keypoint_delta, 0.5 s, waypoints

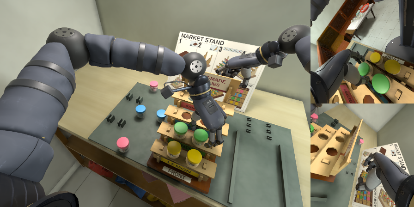R 285 372 463, 0 100 0, -80 0 60, 26, tips 16 19 107, 16 75 108, 6 43 74, -10 40 66, -21 39 60. L 147 423 267, 0 100 2, -58 -2 82, 52, tips 15 -12 124, 24 -79 126, 6 -80 126, -10 -41 60, -22 -40 55. Base. Head 22 46. Camera 1372, 0 72 69, 100 0 0

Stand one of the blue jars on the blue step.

R500500500503500497496500503t500500500i500500500m500500500r500500500l500500500 L485458509497500508501501498t500502500i499496500m500497500r500500505l501500503 B500500500
